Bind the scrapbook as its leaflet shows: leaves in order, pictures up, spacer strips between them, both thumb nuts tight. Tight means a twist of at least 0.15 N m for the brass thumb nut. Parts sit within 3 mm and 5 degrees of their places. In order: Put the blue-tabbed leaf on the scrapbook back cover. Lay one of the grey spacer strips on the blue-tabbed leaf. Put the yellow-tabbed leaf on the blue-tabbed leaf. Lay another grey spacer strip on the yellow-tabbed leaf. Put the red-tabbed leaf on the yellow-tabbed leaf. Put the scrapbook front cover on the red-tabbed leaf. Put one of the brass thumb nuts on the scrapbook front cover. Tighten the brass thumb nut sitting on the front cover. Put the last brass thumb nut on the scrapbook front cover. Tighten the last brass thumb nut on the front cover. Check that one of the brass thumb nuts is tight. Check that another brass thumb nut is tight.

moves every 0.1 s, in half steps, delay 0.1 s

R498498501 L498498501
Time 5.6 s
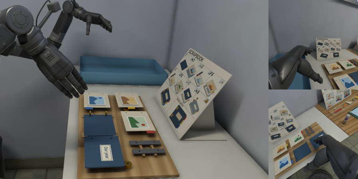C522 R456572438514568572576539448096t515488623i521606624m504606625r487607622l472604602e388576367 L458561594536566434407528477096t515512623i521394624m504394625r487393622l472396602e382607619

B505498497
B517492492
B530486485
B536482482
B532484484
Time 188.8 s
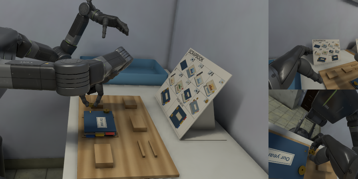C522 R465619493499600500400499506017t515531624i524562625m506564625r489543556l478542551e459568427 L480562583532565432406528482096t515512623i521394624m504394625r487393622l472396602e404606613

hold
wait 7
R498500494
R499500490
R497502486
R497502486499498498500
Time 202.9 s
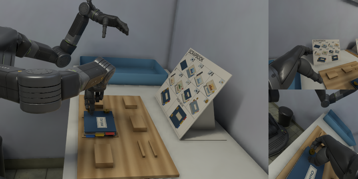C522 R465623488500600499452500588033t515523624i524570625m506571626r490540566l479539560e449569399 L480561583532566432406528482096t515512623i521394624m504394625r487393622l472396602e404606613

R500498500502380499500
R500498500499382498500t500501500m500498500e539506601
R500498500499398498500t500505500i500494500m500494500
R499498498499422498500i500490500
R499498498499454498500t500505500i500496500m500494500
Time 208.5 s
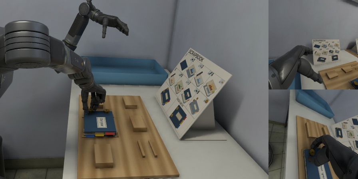C522 R465623489500600500534500594032t515523624i523570625m506570625r490541566l478540559e440547395 L480562583532565432406528482096t515512623i521394624m504394625r487393622l472396602e404606613

R499498496500438500500e521594482
R499498496502428499500e525596500
R499500496501410497500e534592524
R499500498499396498500
R499498498500388500500
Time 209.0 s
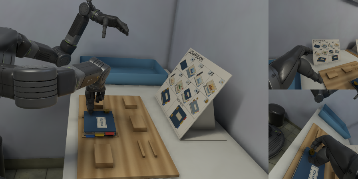C522 R465623488500600499467501595032t515523624i523570625m506570625r490541566l478540559e448570397 L480562583532566432406528482096t515512623i521394624m504394625r487393622l472396602e404606613

R500496500500384500500e544518590
R500498500502380499500
R500498500499390498500t500504500i500497500m500496500e534500598
R499500498499412498500t500509500i500491500m500491500
R499498498499440498500t500502500i501500500m500499500
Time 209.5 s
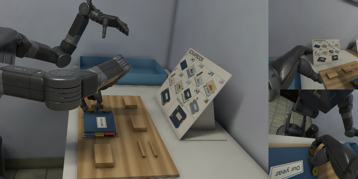C522 R465623488500600500403499525028t515525624i523569625m506568625r490541566l478540559e457573419 L480562583532566432406528482096t515512623i521394624m504394625r487393622l472396602e404606613

R499498498499470498500t501506499i500498500m500498499r500500499l501500499
Rt501509497i499498499m500497498r500500497l501500497
Rt501512497i499494499m500494498
Rt501507498i500496499m500495499r500500497
Rt501505499i500498500m500496499r500500497l500500498
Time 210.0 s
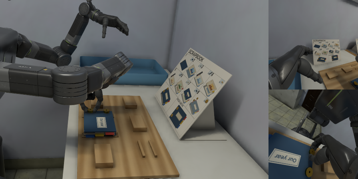C522 R466623489500600500400500506018t515532623i523565625m506565624r490541563l479540557e458573422 L480562583532566432406528482096t515512623i521394624m504394625r487393622l472396602e404606613

R497498497500518500500l500500498
R497498497500544500500t500506499r500500497l500501498e493496468
R497498497500574500500i500497499l501501498
R497498497500600500500m499496499r499500497l500501498e473494416
R497498497500614500500t502508498m499495499l500501498
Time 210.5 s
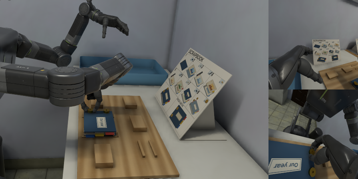C522 R465623488500600499409501542018t514531624i524564625m507564625r491541559l479541554e455572411 L480562583532565432406528482096t515512623i521394624m504394625r487393622l472396602e404606613

R497498497500616500500t502509498r500501498l500500498e457484407
R497498499502610499500t503510497i499496499m500494498l500501498
R498498501502604499500t503511497r500501499e459462436
R498498501502594499500i499495499m500494498r499501499
R498498501502584499500t501509497i499496499m500495498r499501499e474450473
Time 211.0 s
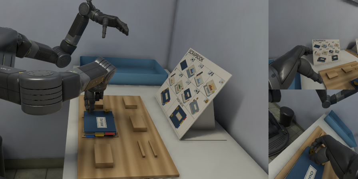C522 R465623488500600499485501599017t516532624i524564625m506564625r490542557l478542551e444564393 L480561583532565432406528482096t515512623i521394624m504394625r487393622l472396602e404606613

R498498501500574500500t501510497i499495499r500501499
R498498501501572502500t500507498i499497499m500496499r500501499
R496498501501570502500e497480503 Le499498498
R496498501500570500500m500497499e507500508 Le499500496
R498498501500572500500t502509497i499496499m500495498
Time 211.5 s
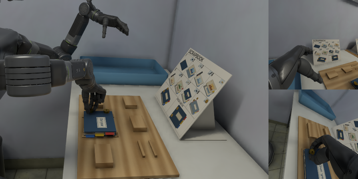C522 R465623489499600499548501588018t514531624i524564625m506564625r490543556l478542551e442557392 L480561583532565432406528482096t515512623i521394624m504394625r487393622l472396602e404606613

R500498500500582500500t502511497
R501498502500592500500t502509498
R501498502500602500500t502510497i499495499e542484583
R501498502500610500500t502511497m500494498
R501498502500616500500t502512497m500495498e542484619
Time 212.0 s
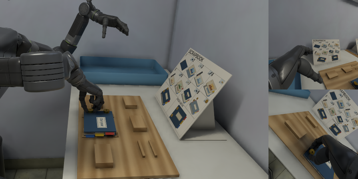C522 R465623489499600500596501528017t515531624i523563625m506563625r490543556l478542551e451555408 L480562583532566432406528482096t515512623i521394624m504394625r487393622l472396602e404606613

R503498501498618501500
R500498500498618501500e521480620
R500500500498618501500e503448618
R501500497498620501500e484430607
R501498497499620503500e487460585
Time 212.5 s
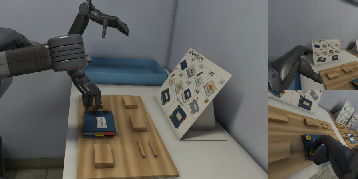C522 R466623489500600501573500432017t514531624i523563625m506563625r490543556l478542551e454546436 L480562583532565432406528482096t515512623i521394624m504394625r487393622l472396602e404606612

R501498497499610503500
R499500498499586503500e484472552
R499500498501548502500t502506498i500498499m500497499e462432556
R499498498500496500500t500501500i500499500m500499500
R497498499501448502500t500499500i500501500m500501500e483468500
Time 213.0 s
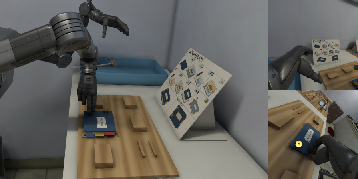C522 R466622489501600500512500401018t514531624i523563625m506564625r490543556l478542551e449536449 L480562583532565432406528482096t515512623i521394624m504394625r487393622l472396602e404606613

R499500498501412502500t500498500i500502500m500502500e500492464
R497498499503392501500t500498500i500502500e512514437
R497500499502384499500t500498500i500503500m500502500e513518415
R497496499502384499500t500495500i500504500m500504500r500499502l500499501
R496496499501382497500t501494500i500504500r500498506l501498505
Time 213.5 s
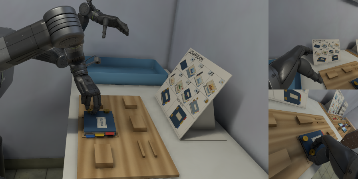C522 R466623489499600500582501443024t514527624i523566625m506567625r490543556l478542551e450537432 L480562583532566432406528482096t515512623i521394624m504394625r487393622l472396602e404606612

R496496499501382497500t501496500m500503500r500499504l500498504e483504391
R497498497500384500500r500498504l501498504
R499498496500388500500r500499505l500499504e471518387
R501498496502396499500
R499496496502404499500i500501500r500501503l500501503
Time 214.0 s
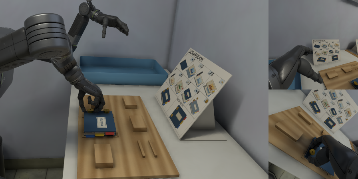C522 R465623489499600499591501541032t515523624i523570625m506570625r490540563l478539557e443540405 L480562583532565432406528482096t515512623i521394624m504394625r487393622l472396602e404606613

R499498496502420499500r500500502l501500502e475504454
R501498497502434499500r500500501
R501498497502442499500
R502496499502444499500e500524481
R503496497500442500500e510560469
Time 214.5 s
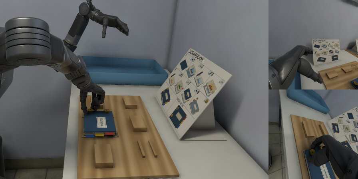C522 R465623489500600500547501588033t515523624i523571625m506570625r490540566l479539560e439542397 L480562583532565432406528482096t515512623i521394624m504394625r487393622l472396602e404606613

R501498497500440500500e518586466
R499498496500438500500e520592478
R499500496500434500500e522592490
R499500496502420499500e530594513
R499498498502404499500
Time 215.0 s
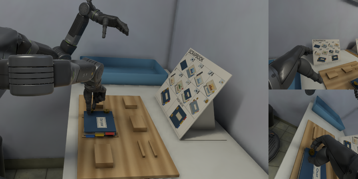C522 R465622488499600499494501600033t515523624i523571625m506570625r490540566l479539560e445564394 L480561583532566432406528482096t515512623i521394624m504394625r487393622l472396602e404606612

R499500498500392500500
R500496500501384497500e544520582
R498498501501382497500
R498498501499384498500t500501500m500499500
R499500498497400499500t500507500i500494500m500494500e529502589
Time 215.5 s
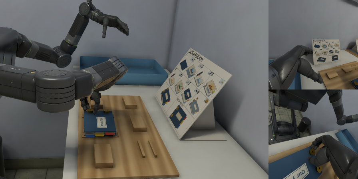C522 R465622488500600501413500550033t515523624i523571625m506570625r490540566l479539560e455572413 L480561583532566432406528482096t515512623i521394624m504394625r487393622l472396602e404606613

R501498497499424498500t500508500i500492500m500493500
R501498497499456498500t501504500i500499500m500499500r500500499l500500499
Rt500499500i500500501m501500500r500501500l500501500
R499498496500496500500t500499500i500496500m500496500
Rt500499500i500495500m500496500r500500501l500500501
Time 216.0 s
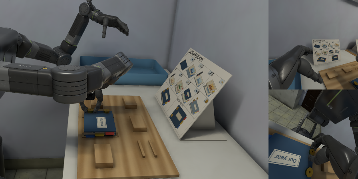C522 R466623488500600500400500506024t515528624i524567626m506566625r490541566l479539559e458572422 L480562583532565432406528482096t515512623i521394624m504394625r487393622l472396602e404606613

Ri500497500m499500500
Rt500505499i500499499m500499499r500500499l500500499
R499500498499506498500t501510498i499497499m500496498r500500497l500500497
R497500499499526498500t501512497i499495498m500494498l501500497
R497500499500552500500t501508498m500495498r500500497e491496461
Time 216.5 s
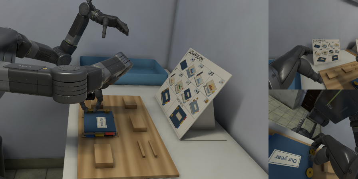C522 R466623488500600500401500512017t515531624i523562625m506564625r490540564l479539558e458572421 L480562583532565432406528482096t515512623i521394624m504394625r487393622l472396602e404606613

R497498499500582500500t501509498i499495499r500500497l501501498
R497498499500606500500m500495498r500500497l501500498
R497498499500616500500t500510497m500494498r500500497l500500498e463492407
R497498499500616500500i499494498r500500497l500500498
R500498500502608499500l500500498e457470426
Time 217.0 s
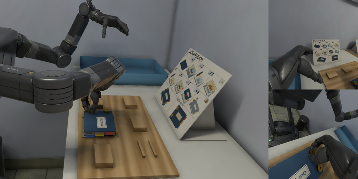C522 R465623488500600498447501585017t515531624i523562625m506564625r490540560l479540554e450570400 L480562583532565432406528482096t515512623i521394624m504394625r487393622l472396602e404606613

R500498500502602499500t501510497r500501497l500501498e459452442
R500498500502592499500
R500498500500582500500
R500498500500574500500r499501499l500501499e485454495
R500498500500572500500
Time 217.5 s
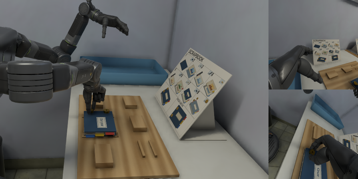C522 R465623489500600499523501597017t515531624i523561625m506564625r490541557l479541552e442558392 L480562583532565432406528482096t515512623i521394624m504394625r487393622l472396602e404606613

R500498500500572500500e501498502 Le502502499
R500498500500572500500i500495499r500501499l500501499e512528504
R500500500500578500500
R500498500500588500500
R500498500500598500500
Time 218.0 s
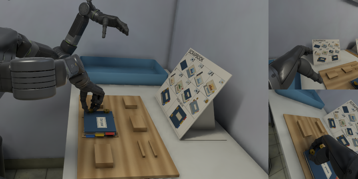C522 R465623489499600499579501561017t515531624i524561625m507564625r490543556l478542551e445559396 L480562583532566432406528482096t515512623i521394624m504394625r487393622l472396602e405606612

R500500500500608500500e544484595
R502500499500614500500
R502498499500618500500e538486620
R500500500498620501500e529482619
R499500498498618501500t503511497i499497499r500501500e507446618
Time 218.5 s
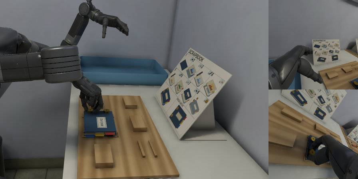C522 R466623489500600501594501467016t514531624i524560625m506563625r490543556l478542551e455555422 L480562583532566432406528482096t515512623i521394624m504394625r487393622l472396602e404606612

R499500498498620501500e489426614 Le500500500
R499498496498620501500e487448591
R499500496501616502500e494484568
R499500496501596502500e491482548
R497500499499570503500t502508498m499495499e466438561
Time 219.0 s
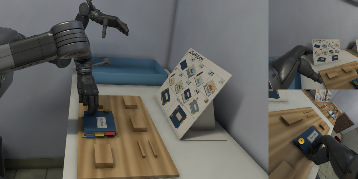C522 R466623489500600500523500403017t515531624i524561625m506564625r490543556l478542551e454544443 L480562583532565432406528482096t515512623i521394624m504394625r487393622l472396602e404606612

R497500499500520500500t501503499i500499499m500498499e462434549
R498498501502472499500t499500500i500501500m500501500
R497498499503426501500t499499500i500501500m500501500
R499500498501398502500t499498500i500501500m500502500e506500449
R497498499500384500500t499497500i500502500m500502500e517520420
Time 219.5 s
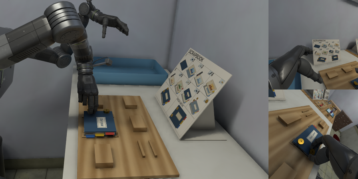C522 R466623489499600500553500415021t516529624i524564625m506565625r490543556l478542551e449535444 L480562583532565432406528482096t515512623i521394624m504394625r487393622l472396602e404606612

R497498499502384499500t499495500i500506500m500505500r500499501l500499501
R497498499501384497500t499495500m500505500r500498503l501498503
R497496499501382497500m500503500r500497505l501498506e486500399
R497496497502384499500i500502500r500498506l500499503
R497496497502384499500r500500504l501498503e473518380
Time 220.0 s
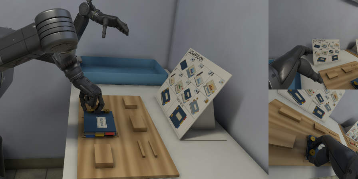C522 R465623490499600500600501502032t515524624i524570625m506571625r490540561l478540556e447538419 L480561583532565432406528482096t515512623i521394624m504394625r487393622l472396602e404606612

R499500496502390499500r500501504l501499503
R499498496502400499500r500500502l501499503e468516416
R499498496500414500500r500500502
R501496496500428500500l500500501
R501498497502438499500t500500501r500500501
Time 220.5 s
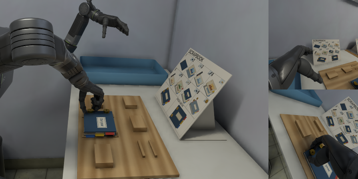C522 R465623489499600499565502576032t515524624i524570625m506571625r490541565l479539559e440540400 L480562583532565432406528482096t515512623i521394624m504394625r487393622l472396602e404606612

R501496497502442499500e493510481
R501498497502444499500e505540479
R501498497500442500500e514572468
R501498496499438498500e520590472
R499498496499436498500e519588483
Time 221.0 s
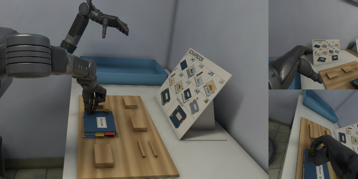C522 R465623489500600499518501598032t515524625i524570625m506571625r490541566l479539559e442553394 L480562583532566432406528482096t515512623i521394624m504394625r487393622l472396602e404606612

R497498497502428499500e526594502
R499500498502410499500
R499502496500396500500
R502496499500388500500
R498498501500384500500e544522590
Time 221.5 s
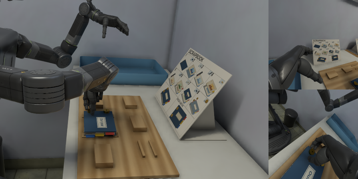C522 R465623488500600499441500581032t515524625i524570625m506571625r490541566l479539559e450570401 L480561583532566432406528482096t515512623i521394624m504394625r487393622l472396602e405606613

R498500501502382499500
R499498498501390497500t500506500i499495500m500496500e531502595
R499502498499412498500m500490500
R501498497497438499500t500506500i500495500m500495500
R499500498497470499500t500505500i500495500m500495500
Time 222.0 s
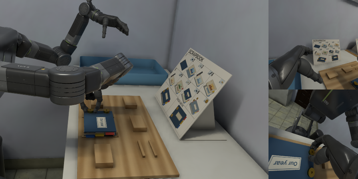C522 R465623489499600500400499510021t515529625i523566625m506564625r490541566l479539559e458572421 L480562583532565432406528482096t515512623i521394624m504394625r487393622l472396602e404606612

Rt500500499i500495500m500499500
R499498496t500504498i500499499m500497499
R499498496499500498500t500509497i499498498m500495498r500500497l500501498
Rt501510498i499498499l501500497
R499498498500518500500i499497499r500500497l501500497
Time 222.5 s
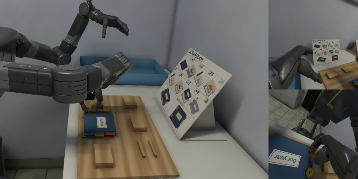C522 R466623488500600500400500506018t515531624i523564625m506563625r490541563l479539557e458572423 L480562583532565432406528482096t515512623i521394624m504394625r487393622l472396602e404606612

R499498498500544500500m500495498r500500497l501501498e493496467
R497498499500576500500i500496499r500500497l500500498
R497498499500600500500r500500497l500500498e475496417
R499498498502614499500t500509497i499495499m500494498r500500497l500500498
R499498498502616499500t501510497i499496499l500501498e456480405
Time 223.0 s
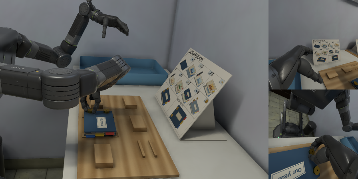C522 R466623488500600499427501568018t515531624i524564625m506563625r490540559l479540554e453571406 L480562583532566432406528482096t515512623i521394624m504394625r487393622l472396602e404607612

R499498498502612499500t501511497i499495499r500501498l500501498
R498498501500604500500m499493497e460460440
R500498500500594500500r499501498l500501499e467452459
R500498500502582499500l500501499
R500498500502576499500
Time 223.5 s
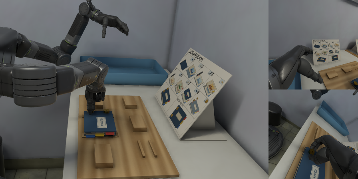C522 R465623488500600499506501600017t516531624i524564625m506562625r490541557l478541552e443561392 L480562583532565432406528482096t515512623i521394624m504394625r487393622l472396602e404606612

R498498501501572502500m500495498r500502499
R498498501501570502500e496488501
R498498501500570500500e508516504
R498498501500572500500
R500498500500582500500
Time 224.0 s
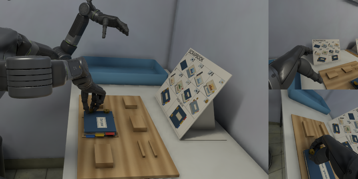C522 R465623489499600500564501577017t515531624i524563625m506562625r490543556l478541551e443559393 L480562583532566432406528482096t515512623i521394624m504394625r487393622l472396602e405607612

R500498500500594500500
R500498500500606500500
R501498502500614500500e546482609
R500500500498616501500
R500498500498618501500e534490622
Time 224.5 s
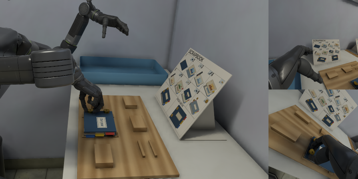C522 R465623489499600501600501495017t515531624i524563625m506562625r490543556l478541551e453556414 L480561583532566432406528482096t515512623i521394624m504394625r487393622l472396602e404606612

R498500501498618501500e518468623
R500500500498618501500e501440618
R499498498498620501500e486436606
R499498498499620503500e490468582
R499498498499606503500e493486560
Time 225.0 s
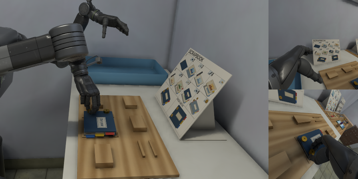C522 R466623489501600501545500411017t514531624i524563625m506562625r490543556l478541551e454545440 L480561584532565432406528482096t515512623i521394624m504394625r487393622l472396602e404606612

R497500499499582503500e475454562
Rt501506498i499498499m500497499e459428559
R497498499500492500500t499500500i500501500m500500501
R497498499501444502500t500499500m500501500
R499500498501408502500t500498500i500501500m500502500e506500456
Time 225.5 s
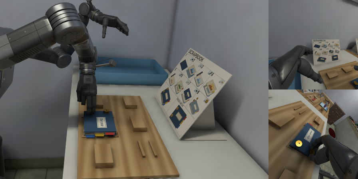C522 R466623489500600500528500404019t514530624i524565625m506563625r490543556l478541551e448535448 L480562583532565432406528482096t515512623i521394624m504394625r487393622l472396602e404606612

R499498498503390501500t500498500i500502500e514518431
R497498499502384499500t500497500i500503500m500502500
R497498499502384499500t500494500i500506500m500505500r500498503l500500502
R497498499501384497500t501495500i500504500r500497504l500499503
R499496496501382497500i500503500r500498507l501497504e483510390
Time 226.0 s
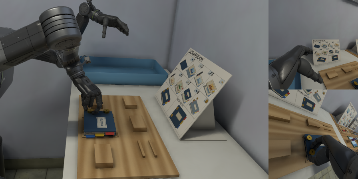C522 R465623489499600500596501474031t514524624i524570625m506569625r490541558l478541553e449537427 L480562583532565432406528482096t515512623i521394624m504394625r487393622l472396602e404606612

R499496496500384500500l501498505
R499498496500388500500m501501500r500499503l500500503e471520387
R501498497502396499500r500500502l500500503
R501498497502406499500r500500502e470508432
R501498497502422499500r500500502
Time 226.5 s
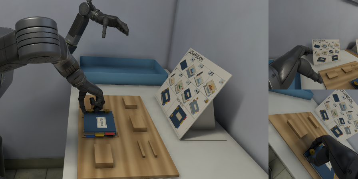C522 R465623489499600499577501564033t515523624i524571625m507570625r490540564l478539558e441540402 L480562583532565432406528482096t515512623i521394624m504394625r487393622l472396602e404606612

R501496497502436499500r500500502l501500501
R501496497500444500500
R502498499500444500500e502522480
R502498499502444499500e514564472
R501500497502440499500e519586468
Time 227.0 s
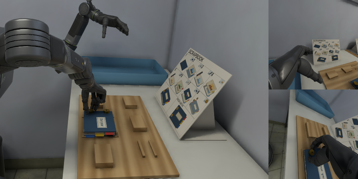C522 R465623489499600499533501594033t515523624i524571625m507570625r490540566l479539559e440545396 L480562583532565432406528482096t515512623i521394624m504394625r487393622l472396602e404606612

R501498496499438498500e521594476 Le500500500
R499498496499434498500e525598491
R497498497500420500500e529592511
R497500499500404500500
R498498501502392499500
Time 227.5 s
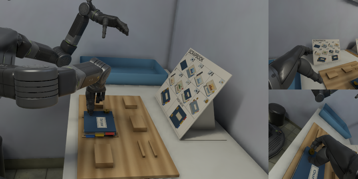C522 R466623488500600499468501595033t515523624i524571625m507570625r490540566l479539559e447567396 L480561583532566432406528482096t515512623i521394624m504394625r487393622l472396602e404606613

R498498501502384499500e544524582
R498498501500382500500
R498498501499384498500t500502500i500499500m500499500
R497500499499400498500t500507500i500494500m500493500e528504588
R499500498499424498500t500505500i500495500m500496500
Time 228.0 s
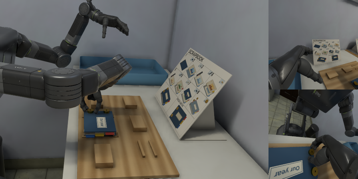C522 R465623489500600500403500525029t515525624i524569625m507569625r490540566l479539559e457572418 L480562583532565432406528482096t515512623i521394624m504394625r487393622l472396602e404606613

R501498496499456498500t501505499i500498500r500500499
R499498496t500502500i500498500m500497500r499500500
Rt500503500i500496500m500495500r499500500
R499498498498500501500t500498500r500500501
Rt501500500i500498500m500499500r501500500
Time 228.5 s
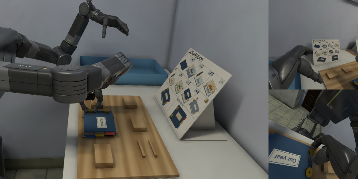C522 R466623489500600500400500506020t515528624i524564625m507563626r490540566l479539559e458572423 L480561583532566432406528482096t515512623i521394624m504394625r487393622l472396602e404606613

R499500498t501505499m499498499
R499500498499502498500t501513497i499495498m499494497r500500497l500500498
R499500498501508497500t502522493i498490497m499489495
R499500498502516499500t502522492i498490496r500500497l501500497
R499500498500524500500t502519494i498490497r500500497e496498482
